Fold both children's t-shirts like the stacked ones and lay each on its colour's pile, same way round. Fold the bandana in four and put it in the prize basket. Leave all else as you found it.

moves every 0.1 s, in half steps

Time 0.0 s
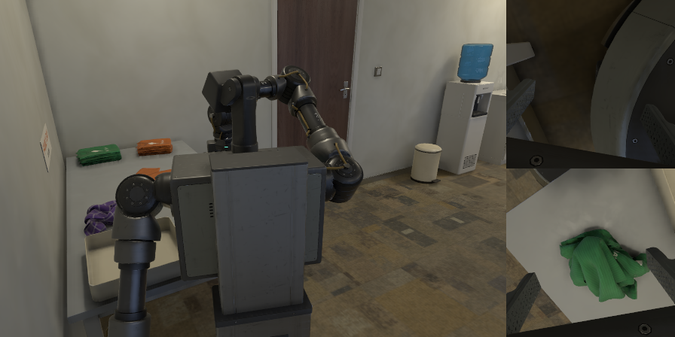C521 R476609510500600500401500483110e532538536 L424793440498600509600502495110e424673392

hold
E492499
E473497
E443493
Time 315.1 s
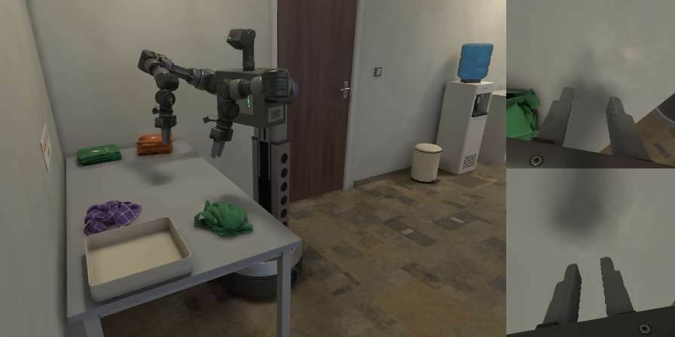C521 R391619657492600501543502590022e369526704 L458621600472596495548519586042e521539565

L534492400471514484500e527450508
L533492399472514483500e520458509
L533492399472514483500e517466509
L534492400472514483500e513466510
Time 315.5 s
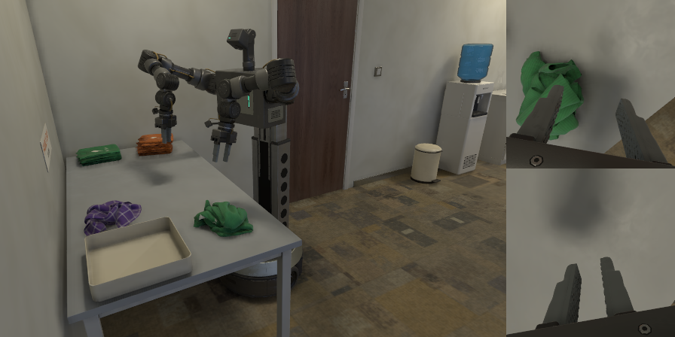C521 R391619657492600501543503590022e369526704 L464620580481596479558528576056e526531567

L536492399473514481500e510472510
L534492400473512481500e508482506
L534492400474512478500
L533492402474512478500
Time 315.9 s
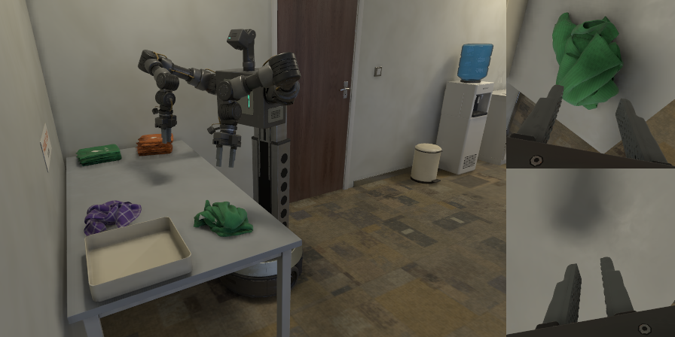C521 R391619657491600501543503590022e369526704 L470619563489593466567533566056e529527568

L531492400474514478500
L531492406476512481500
L521494438485508487500
L509498475
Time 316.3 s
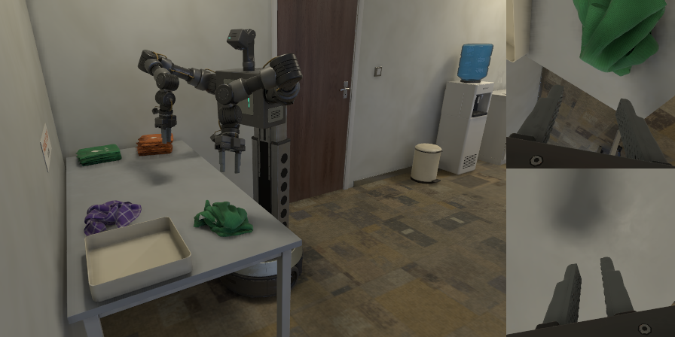C521 R391619657491600501543503590022e369526704 L477617543498587451578532554056e530529567

hold
hold
hold
hold
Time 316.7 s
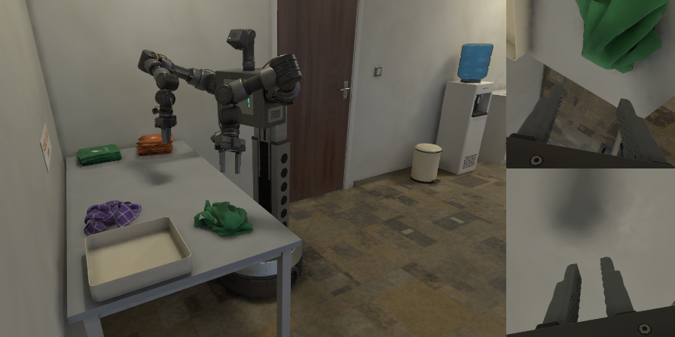C521 R391619657492600501543503590022e369526704 L477617543499587450578532554056e530529567

L480528517504506493484
L461556535509514486500e428520503
L447576546513518482500
L445574544513518482500
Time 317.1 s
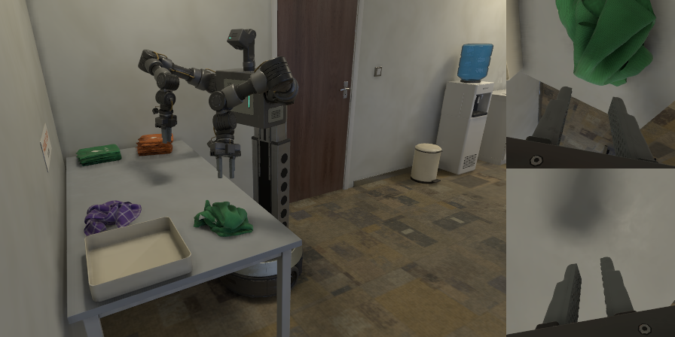C521 R391619657491600501543503590022e369526704 L471626548502589454584523549040e519532568

L448576544514518483500
L451574544513520485500
L451574544513520485500
L453568543513518485500
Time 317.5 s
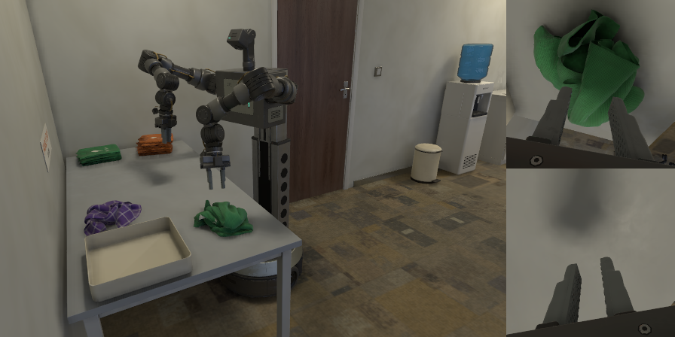C521 R391619657491600501543503590022e369526704 L461641556507592462592509539040e503542570

L467546529510512490500
hold
hold
L503498500
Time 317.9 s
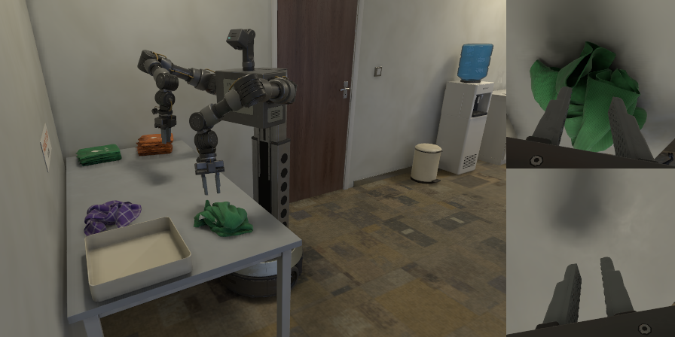C521 R391619657492600501543502590022e369526704 L457646560509593466594503535040e497546572

hold
L501510499500500500497
L504526493500498500500e499512499
L512540489501496499500
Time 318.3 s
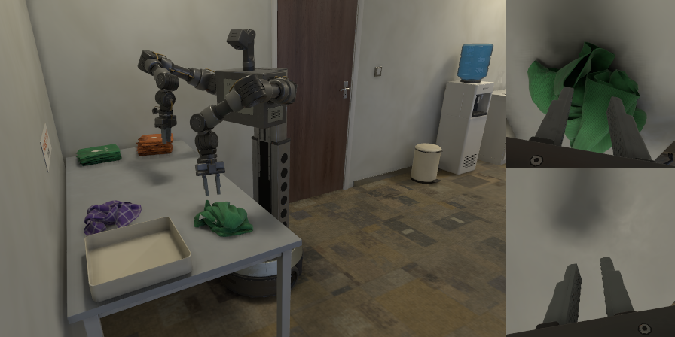C521 R391619657492600501543503590022e369526704 L457649560509594466594503535037e497547572

L513546487
L513548487501496499500
L510546487e509550492
L510536490e511542492
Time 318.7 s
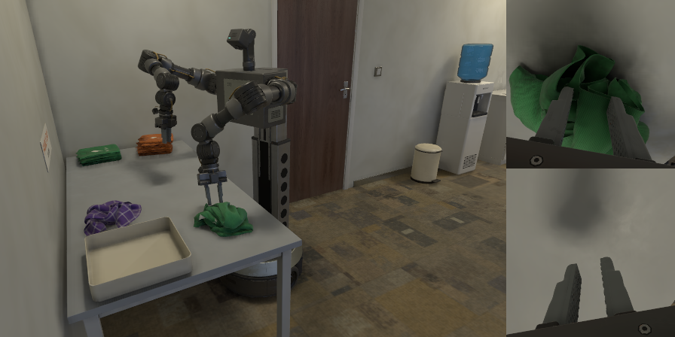C521 R391619657492600501543503590022e369526704 L459658557511594467593502537037e497554571

L507520496500498500500e513526493
hold
hold
hold
